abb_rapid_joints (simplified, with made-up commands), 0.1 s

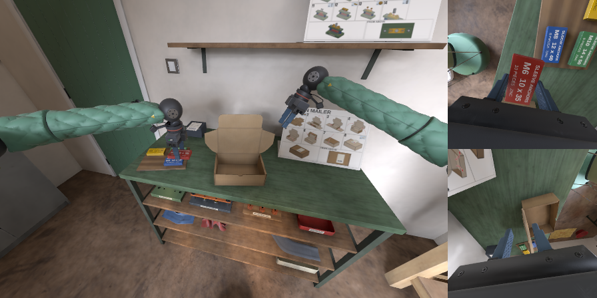R joints 83 51 -67 97 -75 91 -43, 805 -245 254, -4 41 -91, -100 -2 4, 41. L joints 94 54 -93 116 -88 89 -30, 699 236 141, 0 1 -100, 100 -4 0, 54. Torso joints 647. Base. Head 3 35. Camera 152 4 562, 81 4 -58, 5 -100 0
T_ROB_R: MoveAbsJ [82.7,50.8,-67.3,97.1,-74.5,91.3,-42.8], v10, fine, tool0;
T_ROB_R: g_MoveTo 40.5;
T_ROB_L: MoveAbsJ [94.5,53.8,-93.3,115.7,-88.2,89.2,-30.2], v10, fine, tool0;
T_ROB_L: g_MoveTo 54.2;
Set_torso [646.9];
Set_base [0.0,0.0,0.0];
Set_head [2.6,35.1];

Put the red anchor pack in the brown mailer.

T_ROB_R: MoveAbsJ [82.6,50.8,-67.3,97.1,-74.5,91.3,-42.9], v30, fine, tool0;
T_ROB_L: MoveAbsJ [94.6,48.9,-93.3,117.7,-87.7,88.4,-26.4], v400, fine, tool0;
T_ROB_L: g_MoveTo 49.5;
Set_head [2.5,35.1];
